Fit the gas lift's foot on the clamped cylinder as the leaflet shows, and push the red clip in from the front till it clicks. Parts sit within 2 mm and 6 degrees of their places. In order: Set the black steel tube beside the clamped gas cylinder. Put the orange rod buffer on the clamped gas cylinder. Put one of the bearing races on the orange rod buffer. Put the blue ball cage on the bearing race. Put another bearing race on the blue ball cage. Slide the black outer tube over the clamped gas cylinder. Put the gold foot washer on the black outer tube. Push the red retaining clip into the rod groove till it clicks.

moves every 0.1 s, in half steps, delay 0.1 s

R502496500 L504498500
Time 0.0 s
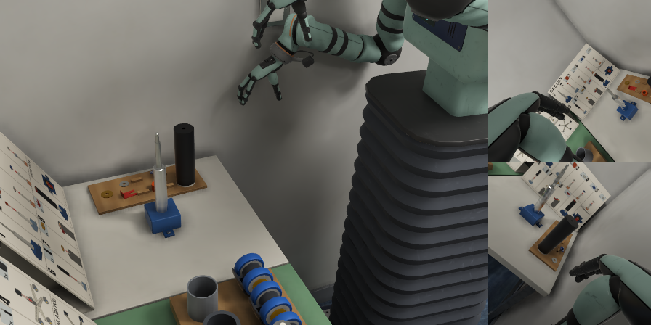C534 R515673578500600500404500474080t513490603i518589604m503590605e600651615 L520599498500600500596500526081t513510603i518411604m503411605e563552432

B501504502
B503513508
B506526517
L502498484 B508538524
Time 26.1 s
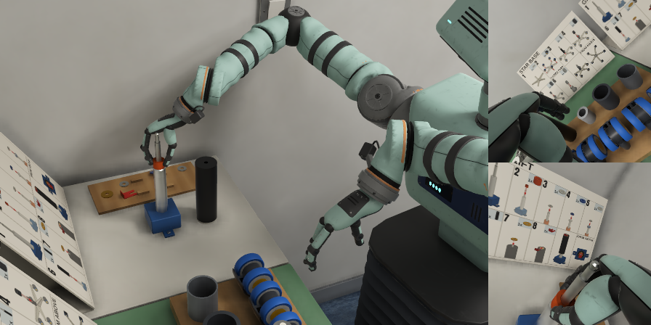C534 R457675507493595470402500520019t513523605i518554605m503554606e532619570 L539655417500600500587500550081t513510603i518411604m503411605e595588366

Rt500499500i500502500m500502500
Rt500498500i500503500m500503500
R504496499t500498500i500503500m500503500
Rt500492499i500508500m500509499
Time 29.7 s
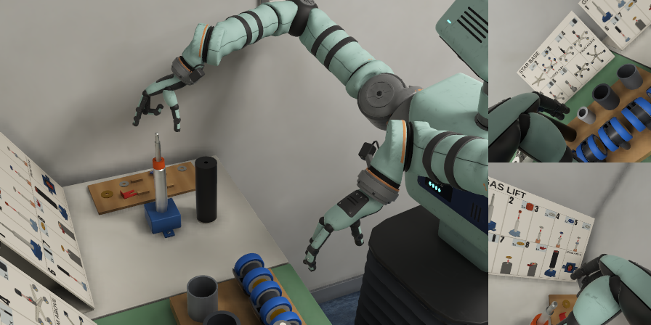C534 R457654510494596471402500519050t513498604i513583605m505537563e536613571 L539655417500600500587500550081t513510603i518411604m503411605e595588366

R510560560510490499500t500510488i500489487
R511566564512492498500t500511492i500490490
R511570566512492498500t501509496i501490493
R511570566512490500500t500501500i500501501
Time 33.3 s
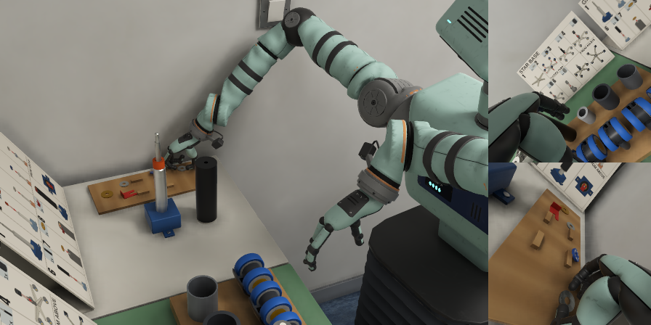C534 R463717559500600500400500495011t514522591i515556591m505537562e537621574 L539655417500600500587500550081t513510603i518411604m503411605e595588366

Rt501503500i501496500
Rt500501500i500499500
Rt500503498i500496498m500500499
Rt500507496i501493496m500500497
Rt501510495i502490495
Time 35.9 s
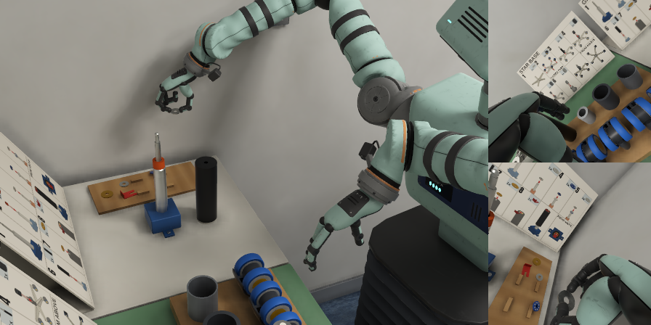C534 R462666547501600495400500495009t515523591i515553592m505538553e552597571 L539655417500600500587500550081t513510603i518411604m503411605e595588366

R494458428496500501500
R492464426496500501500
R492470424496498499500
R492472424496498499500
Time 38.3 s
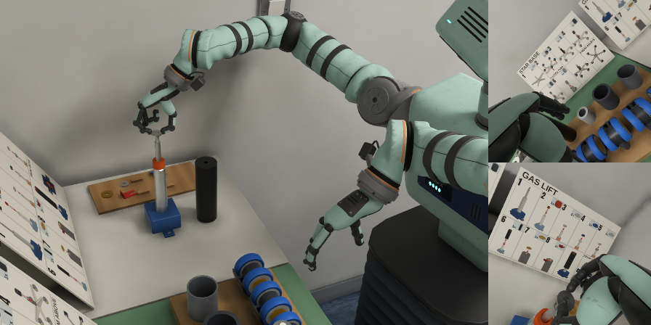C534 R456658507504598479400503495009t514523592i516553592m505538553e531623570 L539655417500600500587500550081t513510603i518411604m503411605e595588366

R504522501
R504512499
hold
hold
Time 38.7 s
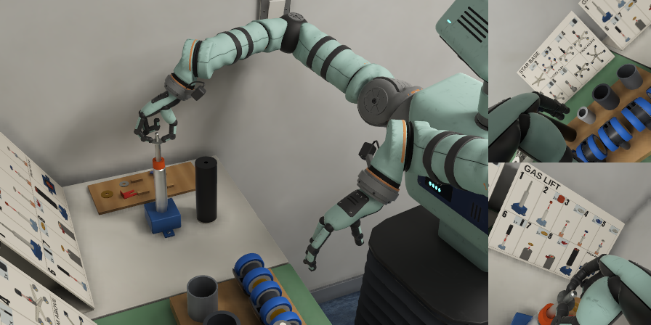C534 R457663507504598479400503495009t514523592i516553592m505538553e531624571 L540655417500600500587500550081t513510603i518411604m503411605e595588366

Rt500504498i500496498
Rt501500500i500499500
Rt500499500i500501500
Rt500498500i500502500
Rt499497500i500503500
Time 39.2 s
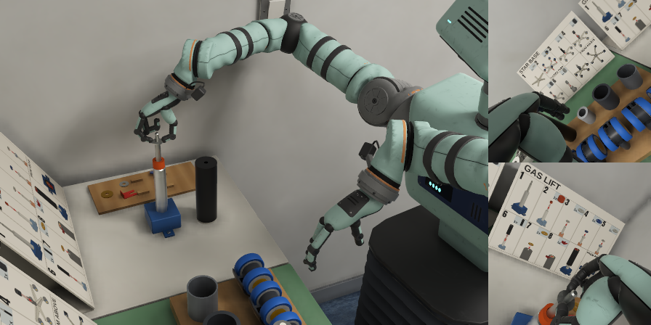C534 R457663507504598479400503495010t515523592i516553592m505538553e531624571 L539655417500600500587500550081t513510603i518411604m503411605e595588366

Rt499496500i500504500
Rt499492500i499509500m500499504
Rt498490501i498513500m500500505
Rt499486506i498517505m500500505
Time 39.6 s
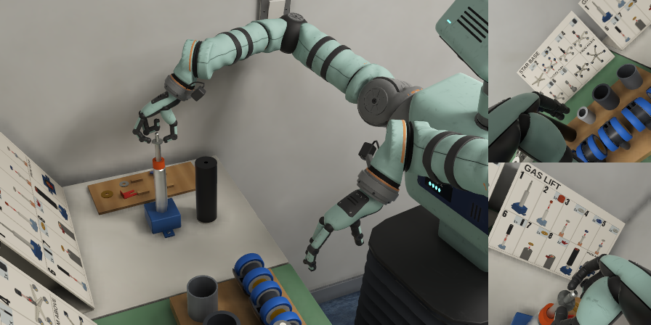C534 R457663507504598479400503495017t514518591i515558592m505537554e531624571 L539655417500600500587500550081t513510603i518411604m503411605e595588366

Rt499485510i498518511m500500505
Rt502487511i499514512m500499504
R504496501m500499503
Rt500497503m500500502
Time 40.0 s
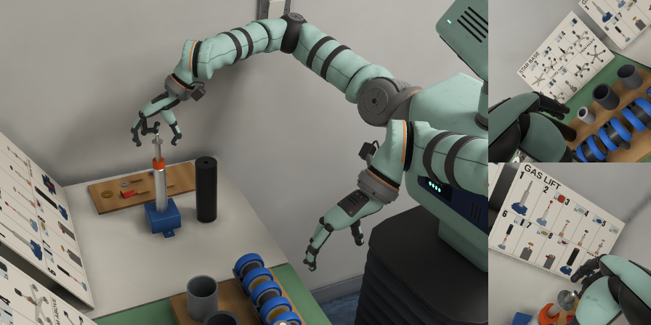C534 R457663507504598479400503495045t513501601i513580603m505537560e531624571 L539655417500600500587500550081t513510603i518411604m503411605e595588366

Rt499499501
hold
hold
R502482500
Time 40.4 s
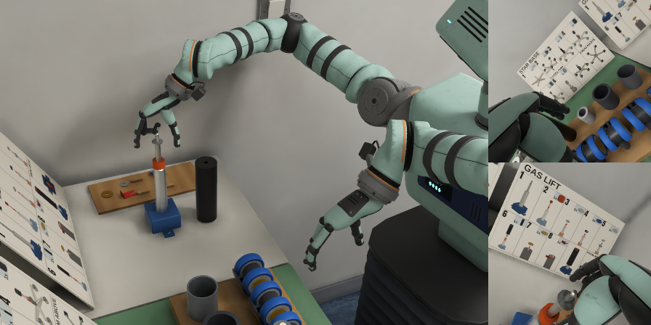C534 R457663507504598479400503495049t513497605i513582605m505537562e531623571 L539655417500600500587500550081t513510603i518411604m503411605e595588366

R504460501
R506472515502504498500
R508512542504508499500
R510548560508512497500
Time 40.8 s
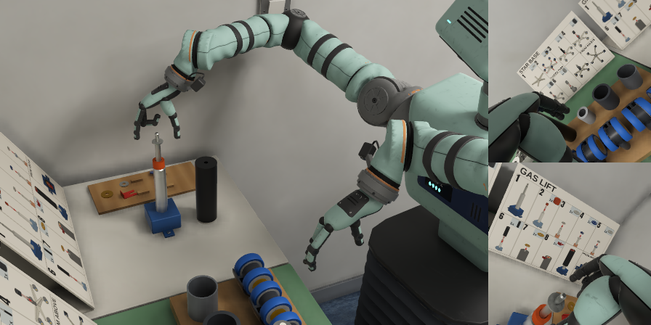C534 R457659510504598480400504497049t513497605i513582605m505537562e532621571 L539655417500600500587500550081t513510603i518411604m503411605e595588366

R511564566508514497500
R509570566508514497500
R509570566508514497500
R509570564508514497500
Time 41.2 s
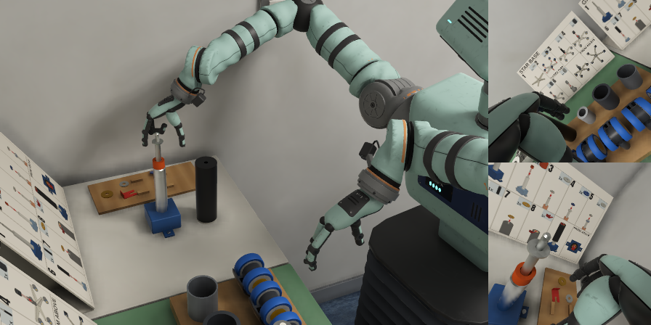C534 R458674524505599485400506507049t513497604i513582605m505537562e538611571 L540655417500600500587500550081t513510603i518411604m503411605e595588366

R511570564510514497500
R511570566511514495500
R509570566509514495500
R509568564508514497500
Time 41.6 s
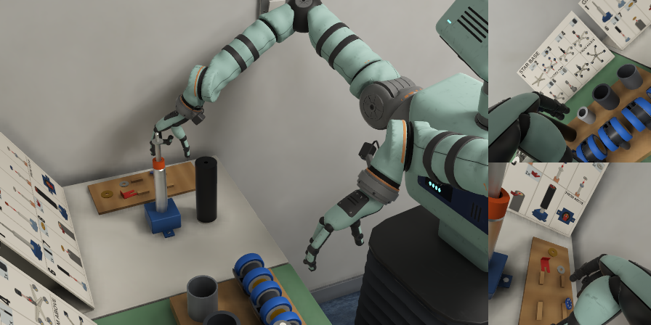C534 R459691539506599491402508518049t513497604i513582605m505537562e538611571 L539655417500600500587500550081t513510603i518411604m503411605e595588366

R510564560508512497500
R509554550508510497500
R507538537506508499500
R505522523504506499500
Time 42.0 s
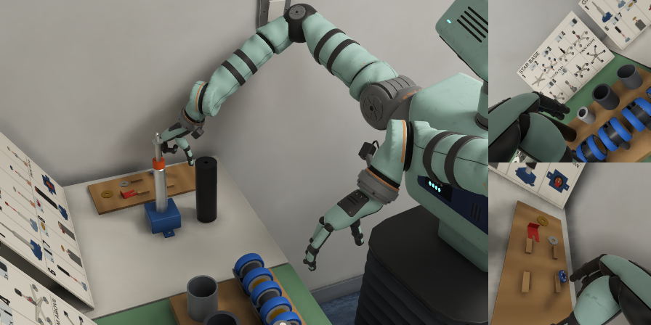C534 R461705551508600496404509527049t513497604i513582605m505537562e537618573 L539655417500600500587500550081t513510603i518411604m503411605e595588366

R503506508
hold
hold
hold
R502510498
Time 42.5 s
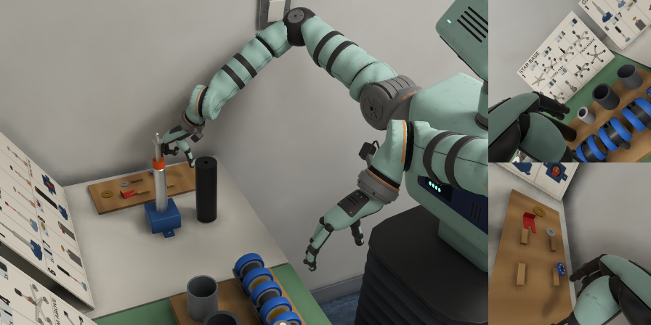C534 R461707553509600498405509529049t513497604i513582605m505537562e537621574 L539655417500600500587500550081t513510603i518411604m503411605e595588366

R502522498
R498520498
R495514495
R491506493
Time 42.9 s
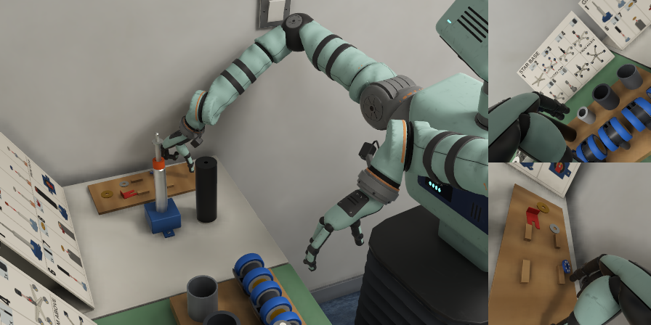C534 R460711553509600498405509529049t513497604i513582605m505537562e536625575 L539655417500600500587500550081t513510603i518411604m503411605e595588366

R489498492
R489496492
R489496490
R489496488
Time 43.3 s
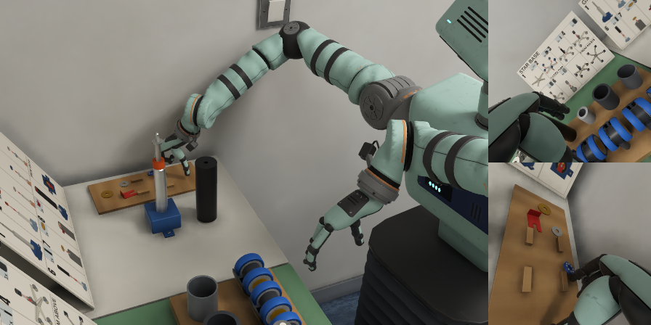C534 R457713552509600498405509529049t513497604i513582605m505537562e535630575 L539655417500600500587500550081t513510603i518411604m503411605e595588366

R491496491
R497496494
R501494496
R504484501
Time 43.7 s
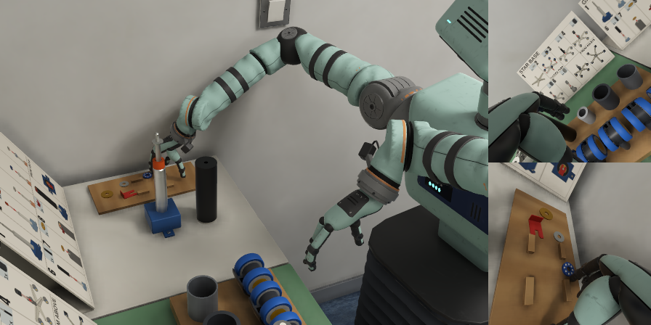C534 R455713550509600498405509529049t513497604i513582605m505537562e534633574 L539655417500600500587500550081t513510603i518411604m503411605e595588366

R506474503
R506470501
R504472501
R502482500
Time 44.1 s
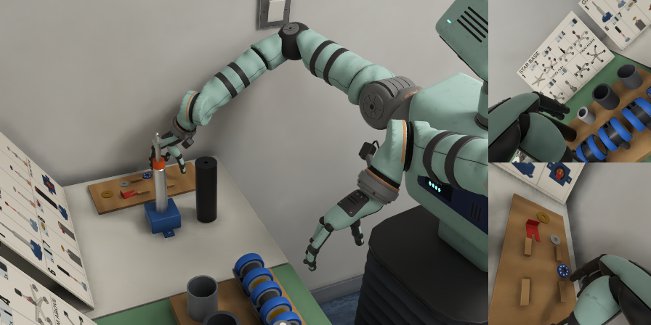C534 R456709550509600498405509529049t513497604i513582605m505537562e534629574 L539655417500600500587500550081t513510603i518411604m503411605e595588366

hold
hold
hold
R487502504
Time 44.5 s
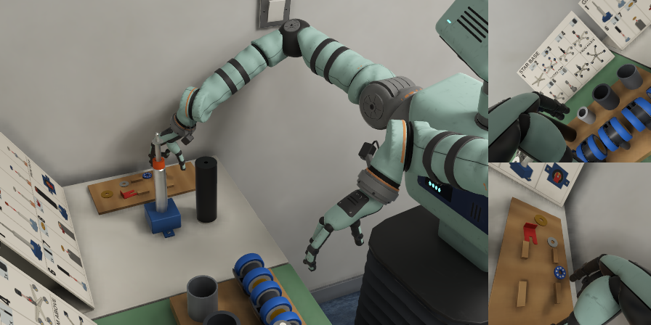C534 R455707550509600498405509529049t513497604i513582605m505537562e535628574 L539655417500600500587500550081t513510603i518411604m503411605e595588366

R473508506
R473514506
R481518505
R492516499
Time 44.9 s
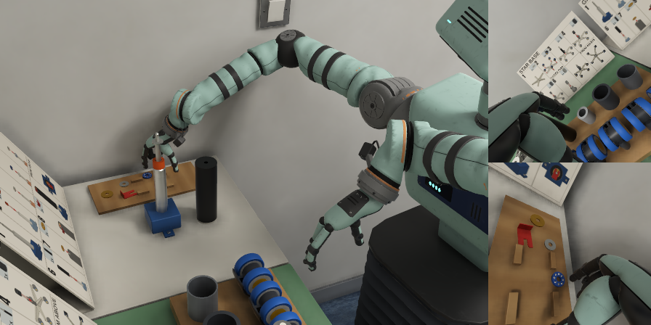C534 R450710551509600497405510529049t513497604i513582605m505537562e533635573 L539655417500600500587500550081t513510603i518411604m503411605e595588366

R503510494
R507502491500500502500
R510498489
R510496487
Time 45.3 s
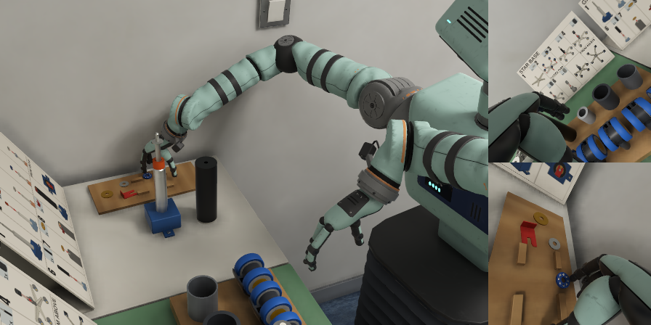C534 R450713550509600497405509529049t513497604i513582605m505537562e532638573 L540655417500600500587500550081t513510603i518411604m503411605e595588366

R510496489
R507496493
R505494497
R502484500
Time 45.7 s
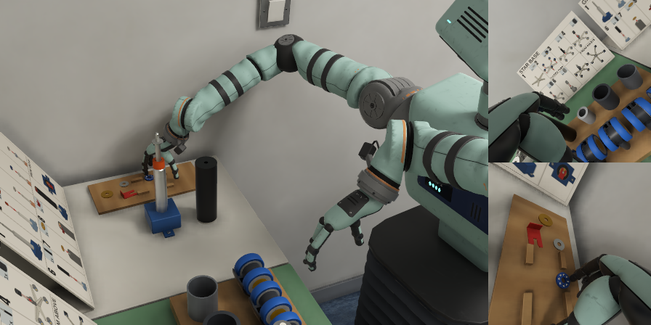C534 R451713548509600497405509529049t513497604i513582605m505537562e532637573 L539655417500600500587500550081t513510603i518411604m503411605e595588366

R502472502
R502468502
R502470500
R502480500
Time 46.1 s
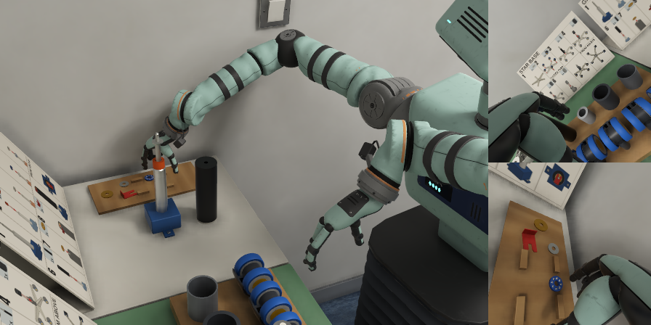C534 R451708549508600497405509529049t513497604i513582605m505537562e532634573 L539655417500600500587500550081t513510603i518411604m503411605e595588366

hold
hold
hold
R500496498500508502500t500503497i500495494
R496496497502516502500t500508492i500489487
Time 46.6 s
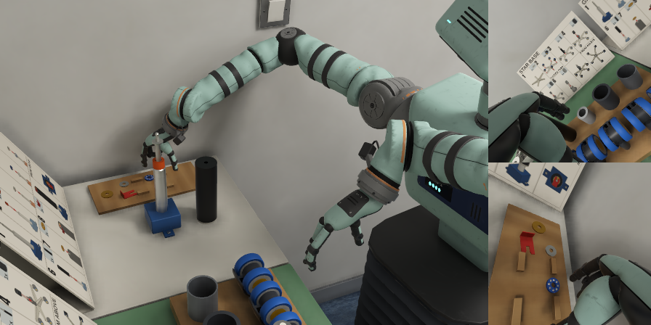C534 R451706549509600497405509529049t513497604i513582605m505537562e533633573 L539655417500600500587500550081t513510603i518411604m503411605e595588366

R492496499502524502500t500512487i500489487
R490496499503530505500t500511488i501491491
R490496497503532505500t500510493i501491497
R488496496503532505500t500508497i500497499
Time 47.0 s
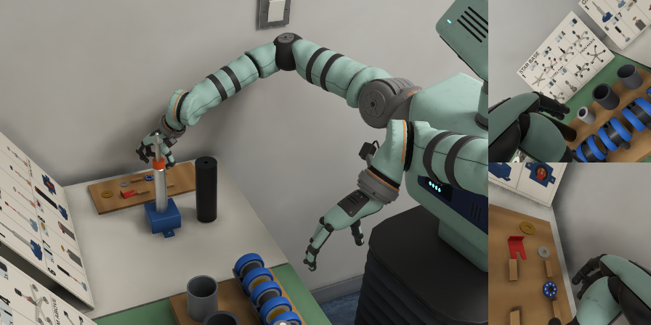C534 R449707549506600497411507545031t513509593i513568592m505537562e530637572 L539655417500600500587500550081t513510603i518411604m503411605e595588366

R488496498503532505500t500505499i500496500
R490496499503532505500t500501499i500498499
R490498499503530505500t500502499i501495498m500500498
R490498497503528505500t500501500i500499500m500499500
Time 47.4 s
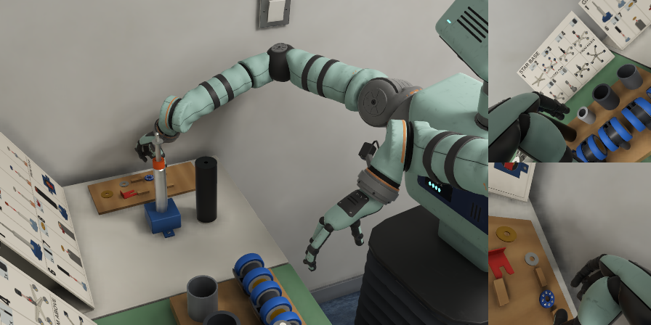C534 R445706548503600498425503566021t513516590i514563591m505537562e527642568 L539655417500600500587500550081t513510603i518411604m503411605e595588366

R492496497504522503500t501500500i500498500m500499500
R496496497502516502500i500501501m500500501
R500496498502508502500t500500501
hold
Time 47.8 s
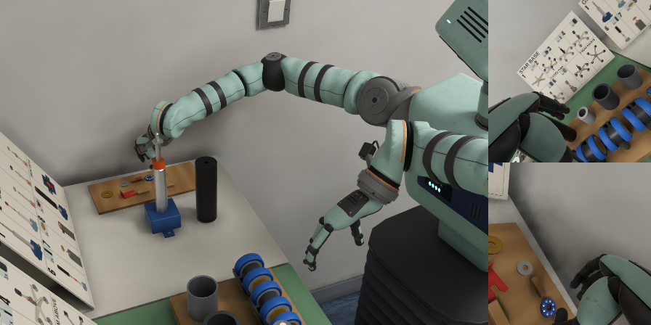C534 R443707548500600499438501578019t514517590i514561591m505536562e523646564 L539655417500600500587500550081t513510603i518411604m503411605e595588366

hold
R504496501500500500500
R502498500t500500499
R502512500
R504528499
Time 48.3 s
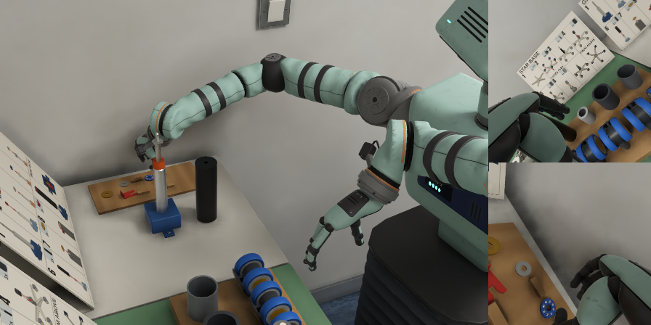C534 R443707548500600500438500579019t514517591i514561591m505537562e523647564 L539655417500600500587500550081t513510603i518411604m503411605e595588366

R504536499
R502536500
R502526500
R504514499
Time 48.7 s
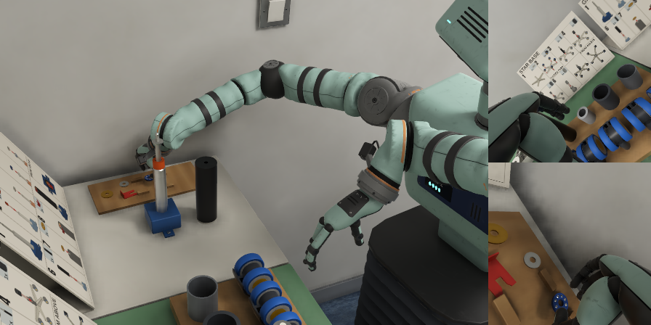C534 R443715548500600500438500579019t514517590i514561591m505537562e523651563 L539655417500600500587500550081t513510603i518411604m503411605e595588366

R504506499
hold
hold
hold
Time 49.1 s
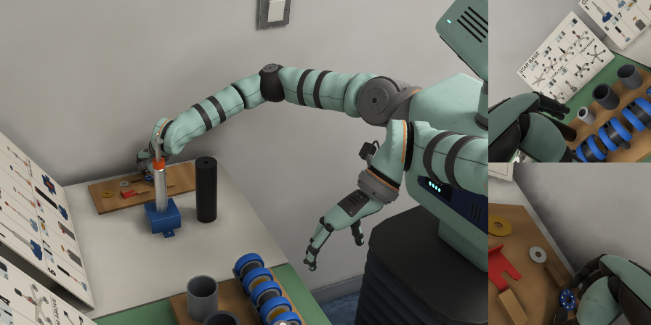C534 R443717548500600500438500579019t514517590i514561591m505537562e523652562 L540655417500600500587500550081t513510603i518411604m503411605e595588366

Rt500505500i500495500
hold
hold
Rt501502500i501496500
Ri501496500
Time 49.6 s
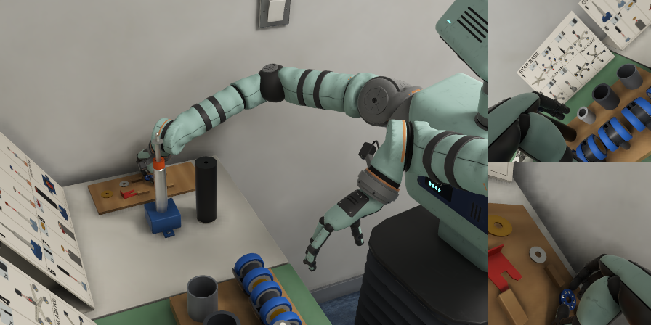C534 R443717548500600500438500579012t514522590i514557591m505537562e523653562 L539655417500600500587500550081t513510603i518411604m503411605e595588366

Rt500502500i500496501
Ri499500500
Rt500501500i500499500
Rt500503499i500497499m500500498
Rt501504498i501495498m500500497
hold
Rt501506498i501493498m500500497
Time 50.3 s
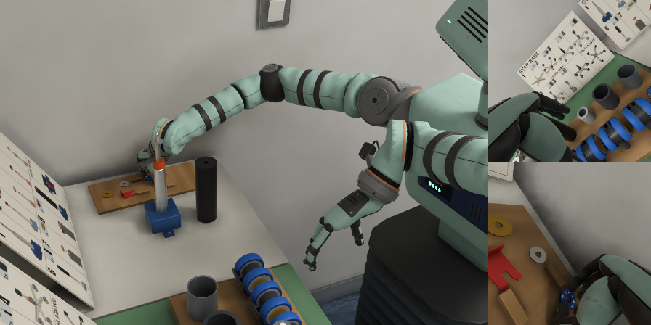C534 R443717548500600500438500579009t514523590i515554591m505537561e523653562 L539655417500600500587500550081t513510603i518411604m503411605e595588366

hold
Rm500500497
Rt500506498
R502486500
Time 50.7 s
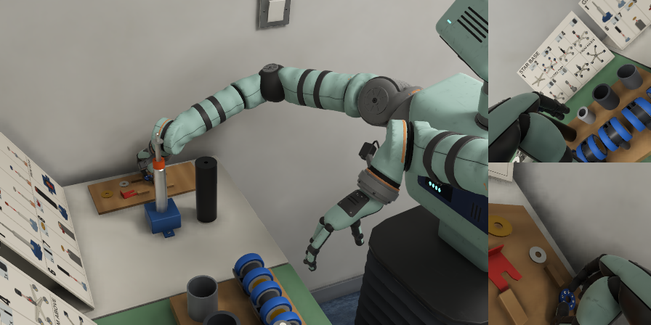C534 R443717548500600500438500579009t515523591i515554592m505537557e523652562 L540655417500600500587500550081t513510603i518411604m503411605e595588366

R502468500m500500498
R504450499498498500500
R504438499498496502500
R504434501500492502500m500500498
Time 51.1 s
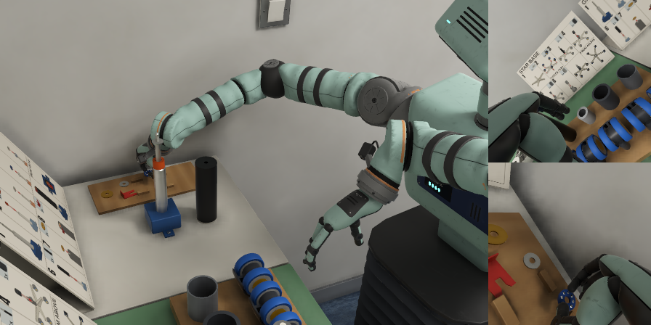C534 R443712548500600500438501578009t515523591i515553592m505537555e523649564 L539655417500600500587500550081t513510603i518411604m503411605e595588366

R502436500500490502500
R502436500498492502500
R502434500498492502500m500501499
R504436499498490502500
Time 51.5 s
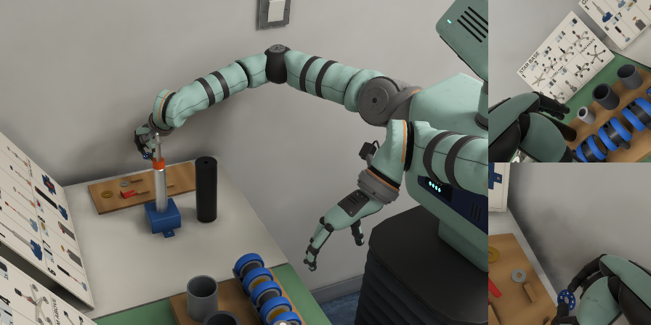C534 R443698548498600499433500574009t515523591i515553592m505537553e525641567 L539655417500600500587500550081t513510603i518411604m503411605e595588366

R505436497498490500500
R505436497498490500500
R505434491498488502500
R508438485497488504500
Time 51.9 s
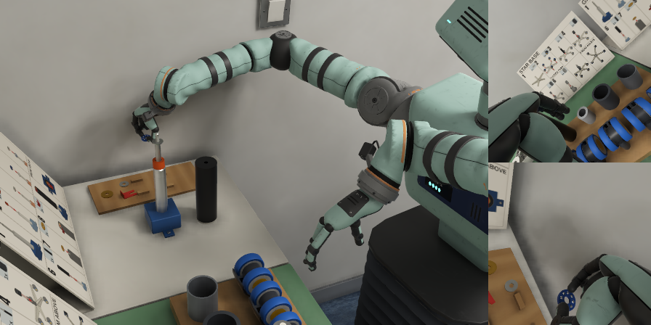C534 R443685548498600497428501569009t515523591i515553592m505538553e527633569 L539655417500600500587500550081t513510603i518411604m503411605e595588366

R511440479497488504500
R512444473496484501500
R513446467496484501500
R515450464496484501500
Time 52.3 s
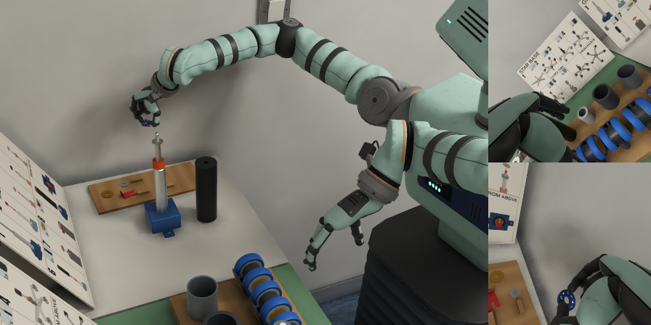C534 R445671542496600494420500560009t514523591i515553592m505538553e531624570 L539655417500600500587500550081t513510603i518411604m503411605e595588366

R516456458496482501500
R518460454496482501500
R519464452496482501500
R519468450495482503500
